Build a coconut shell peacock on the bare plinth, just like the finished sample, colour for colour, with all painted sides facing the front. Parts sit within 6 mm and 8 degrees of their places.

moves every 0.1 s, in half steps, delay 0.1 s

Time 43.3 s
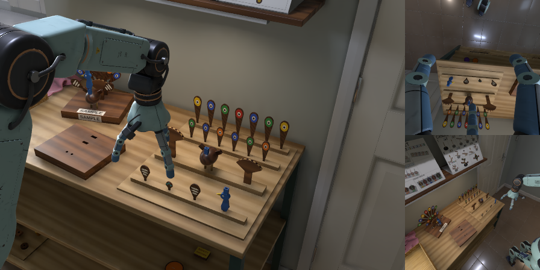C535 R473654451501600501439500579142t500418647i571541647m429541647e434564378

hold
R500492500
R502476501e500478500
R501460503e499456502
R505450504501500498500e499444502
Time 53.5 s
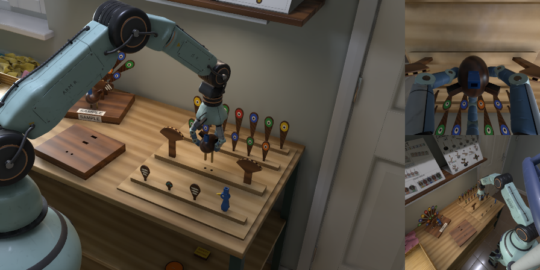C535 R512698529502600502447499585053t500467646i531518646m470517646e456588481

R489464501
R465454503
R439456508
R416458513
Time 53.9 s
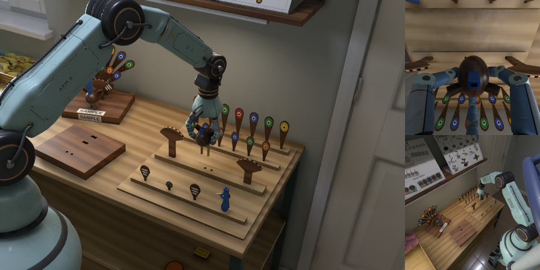C535 R507691530502600502447499585053t500467646i531518646m471517646e452583480

R401462514
R395468514
R392474516499502502500
R395482514499504504500
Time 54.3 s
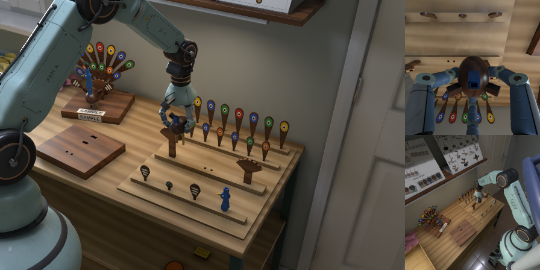C535 R485683533502600503447499585053t500467646i531518646m471517645e440571478

R392484516
R392490516497502501500
R390494515497504501500
R390500515499504504500
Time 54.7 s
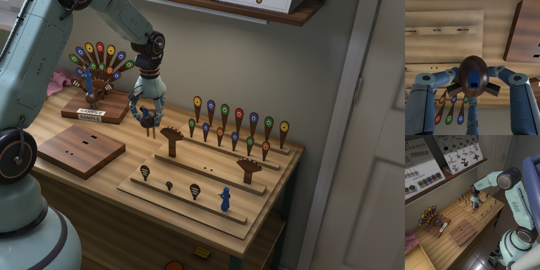C535 R458680537502600501450500586053t500467646i531518646m471517645e425563478

R393504514499504504500i467478482
R393508514
R392510516499504502500
R392516516
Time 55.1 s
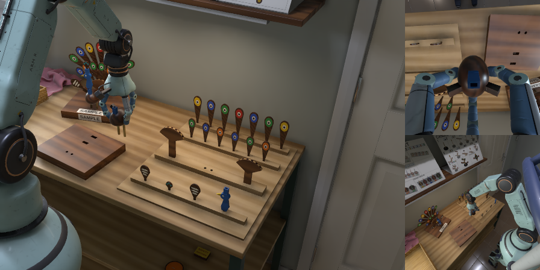C535 R438681539501600501452500587053t500467646i531518646m471518645e417561478

R392522516499502504500
R396528515499502504500
R397532513499502502500
R399536514
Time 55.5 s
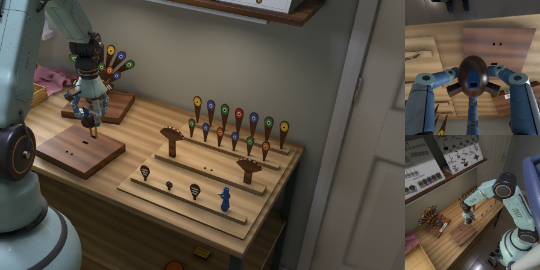C535 R412688543500600500454500589053t500467646i531518646m471518645e406562484

R404542511
R425546510
R451548507
R475540505
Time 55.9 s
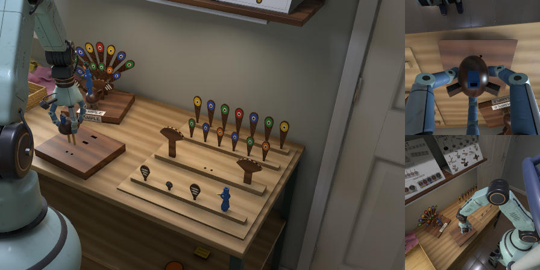C535 R395698545500600500454500589053t500467646i531518646m471518645e398568491

R491524501
R498512499
hold
hold
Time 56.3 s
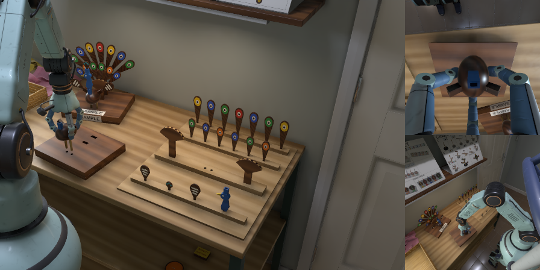C535 R394701545499600500454500589053t500467646i531518646m471518645e398570493

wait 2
R500504500
R498508499502502501500
R498510499
R499510497
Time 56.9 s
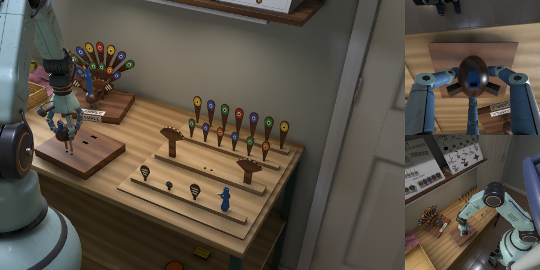C535 R393702546499600501454499589053t500467646i531518646m471518645e398570493

R498508499i466479481m530481484
R500508500
R500506500
R500506500
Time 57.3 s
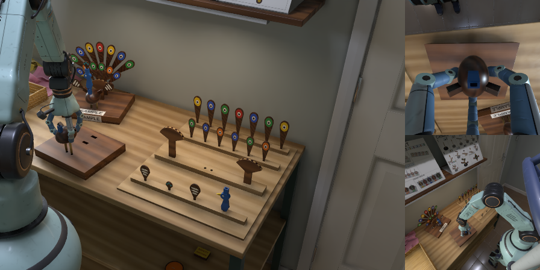C535 R393704545499600501454498589053t500467646i531518646m471517645e398571495

R500506500
R500506500
R500508500
R500510500
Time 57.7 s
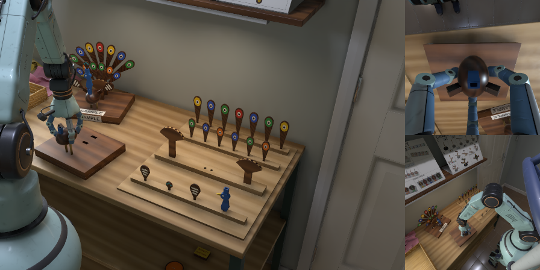C535 R393705545499600501454499589053t500467646i531518646m471517645e398572495

R500510500
R500510500
R500512500
R500512500
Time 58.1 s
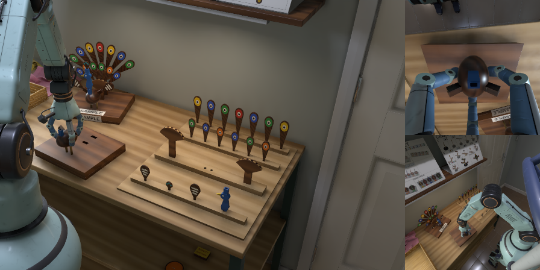C535 R393708545499600501454499589053t500467646i531518646m471517645e398573496

R500508500
R500506500
hold
hold
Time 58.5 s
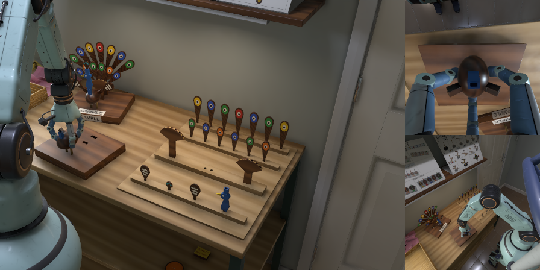C535 R393710545499600501454499589053t500467646i531518646m471517645e398575498

Rt501520493i473483488m523485490
Rt500507498i490494497m508495498
R500500500t500499500i501500500m499501500
R500496500t500497500i503501500m498502500
R500484500t500496500i504502500m496502500
R500468500t500494500i504502500m495503500
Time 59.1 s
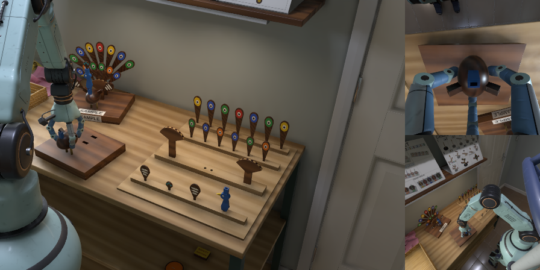C535 R393709545499600501454499589059t500463646i534519646m469519646e398575497

R501454498t500494500i504503500
R503448499t500497501i501501501
R504460499m499501501
R507476498
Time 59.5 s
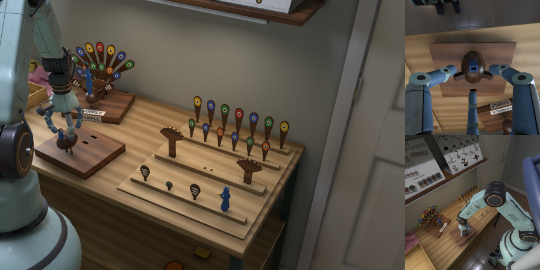C535 R394699545499600501454498589068t500458647i537521647m464521646e398568491

hold
hold
R500500500
hold
R500496500t500506500i494497500m505496500
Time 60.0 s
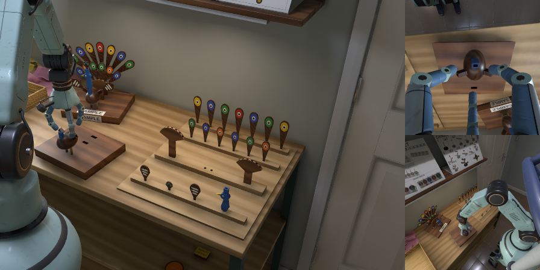C535 R394697545499600501454498589068t500458647i537521647m464521647e398567490

R505484497t500513500i489494500m510493500
R515470492t500513500i489494500m511493500
R540462481t500505500i495497500m505498500
R563462468t500508497i489494496m511494496
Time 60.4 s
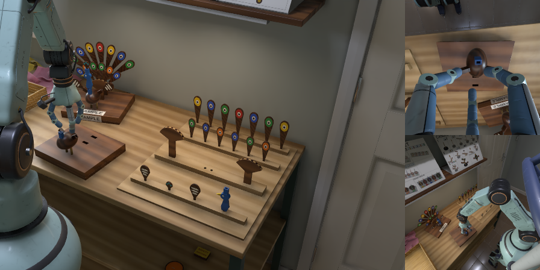C535 R397693544499600501454498589045t500470647i527516647m473515647e399565488

R581472457t500503500i496497500m504498500
R591484452498498499500t500509497i489494496m510494496
R596494451498496499500t500516494i482489491m518489491
R596500451499494497500t500503499i496497499m504497499
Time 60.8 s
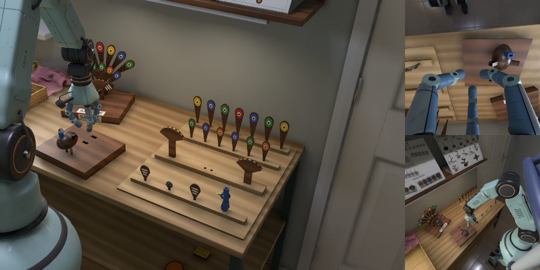C535 R415687534498600501453498588028t500477645i519511645m481511644e406559479

R596506451499494497500t500494503i507504504m493504504
R596510451499494497500
R598514452499494497500
R596518451497494497500
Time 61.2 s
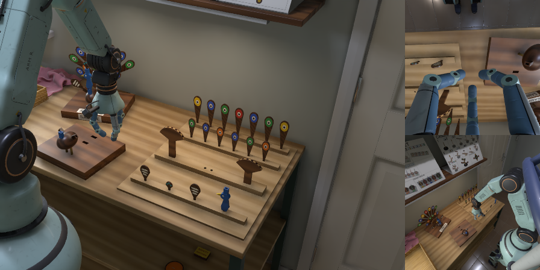C535 R436689523499600501449499586032t500475646i520512646m479512646e416558474

R593528452
R586538456499498497500
R567548467
R545552477
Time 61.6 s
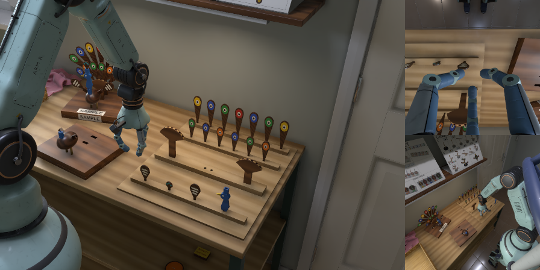C535 R457697513500600500447500585035t500474647i522513647m478513647e429562474

R523542488
R510526495
R503512499
R500506500500500500500
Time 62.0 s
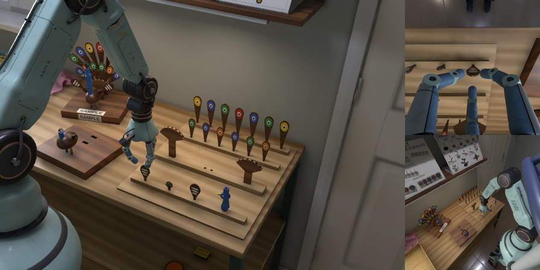C535 R460704511500600499447501585035t500474647i522513647m478513647e433566477

hold
hold
hold
R499508502t500505500i495497500m505497500
R497518501
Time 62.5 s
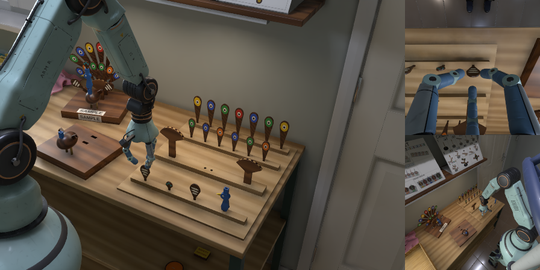C535 R460704511500600499447501585035t500474647i522513647m478513647e433566477

R497530501t500505500i495497500
R500534500t500505500i495497500m505497500
R500534500t500505500i495497500m505497500
R500528500t500505500i495497500m505497500
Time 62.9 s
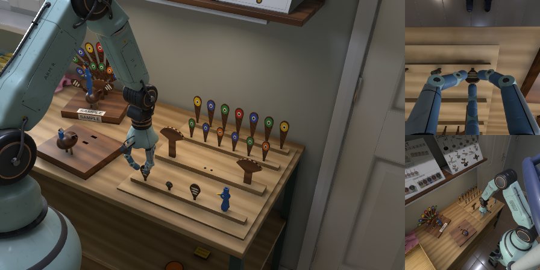C535 R460711511500600499447501585019t500482647i515509647m484509647e436571481

R500520500t500505500i495497500m505497500
R500512500t500505500i495497500m505497500
R500506500t500505500i495497500m505497500
R500502500t500505500i494497500m505497500
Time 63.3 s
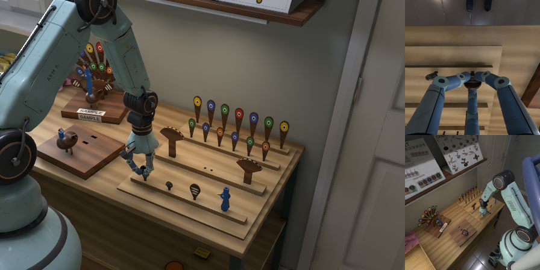C535 R460714511500600499447501585008t500488647i510505647m489506647e437573483

Rt500506500i498499499m501500499
Rt500506500
Rt500502499i496498498m505497498
Rt500508495i485492492m517490491
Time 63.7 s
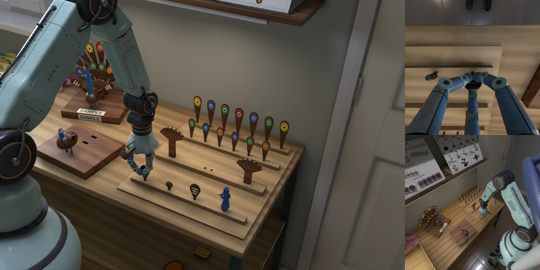C535 R460714511500600499447501585004t500492648i508504647m489507648e437573483

Rt500516489i475486483m527484482
Rt500522484i471485476m532482474
R500496500t500522485i472485476m530482475
R500490500
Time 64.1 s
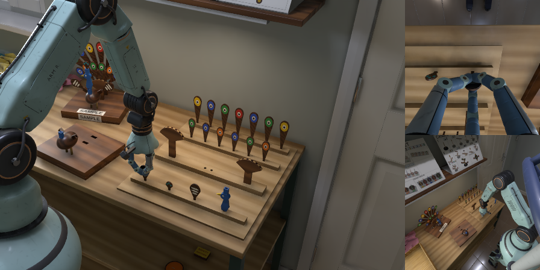C535 R460714511500600499447501585000t500493646i506502646m492506647e437573483

R500482500
R499476497i472486477
R499466497
R500460500
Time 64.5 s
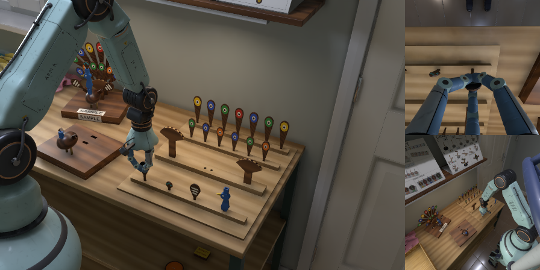C535 R460709511500600500447501585000t500493646i506501646m492506647e435569480

R501466503
R501476503
R500488500
hold
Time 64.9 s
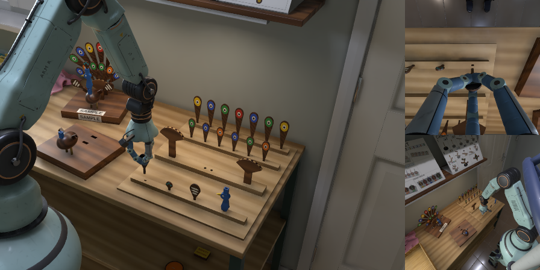C535 R460703511500600499447501585000t500493646i506501646m492506647e433566477

hold
hold
R499484502
R494466506
R479450520499500497500
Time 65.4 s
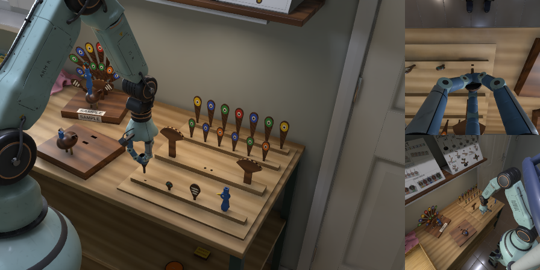C535 R460702512500600499447501585000t500493646i506501646m492506647e432565476

R465440537496500492500
R449438549494502487500
R437444553492502485500
R428454554490502480500
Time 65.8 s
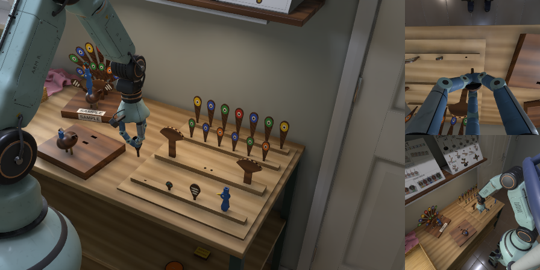C535 R451688520507600496448507585000t500493646i506501646m492506647e419558474

R421460556489504475500
R415470555488504473500
R411476553488504473500
R408484550488504473500
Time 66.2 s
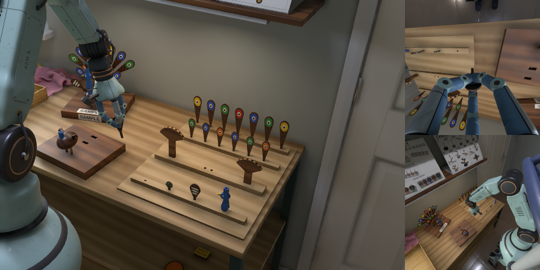C535 R436681530523597489452521585000t500493646i506501646m492506647e410558478

R406488550488504473500
R407494548488504473500
R406498545486504472500
R404500545486504472500
